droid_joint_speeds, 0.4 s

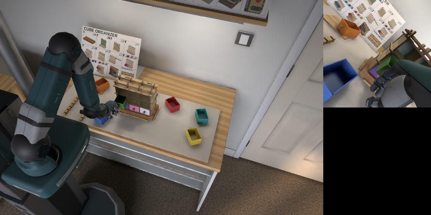R joints -83 43 138 -45 -5, 99 422 94, 7 11 -99, 5 99 11, 12, tips 16 33 124, 22 61 125, 4 59 125. Torso joints 758. Base. Camera 586 -252 1108, -19 62 -76, 94 33 3

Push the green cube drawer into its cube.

[-0.01, 0.00, -0.11, -0.05, 0.02, 0.87, 0.000, 0.000, 0.000, 0.000, 0.000, 0.000, 0.000, 0.000, 0.000, 0.000, 0.000, 0.000, 0.000]
